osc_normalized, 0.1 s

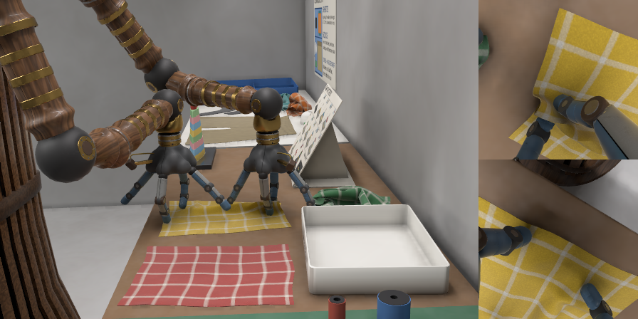R 331 154 25, 0 -1 -100, 23 97 -1, 90, tips 0 -55 179, 146 0 158, 0 55 179, -146 0 157. L 587 162 19, 0 0 -100, -26 -97 0, 0, tips 0 6 179, 116 0 177, 0 -12 179, -124 0 174. Base. Camera 589 -1220 522, -6 97 -26, 100 5 -4

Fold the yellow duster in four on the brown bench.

[0.008, 0.010, -0.002, 0.005, -0.005, 0.013, 0.08, 0.000, 0.000, 0.000, 0.000, 0.000, 0.000, 0.000, 0.000, 0.000, 0.000, 0.000, 0.000, 0.000, 0.000, 0.000, 0.000, 0.000, 0.000, 1.00, 0.000, 0.000, 0.000, 0.000, 0.000, 0.000, 0.000, 0.000, 0.000, 0.000, 0.000, 0.000, 0.000, 0.000, 0.000]
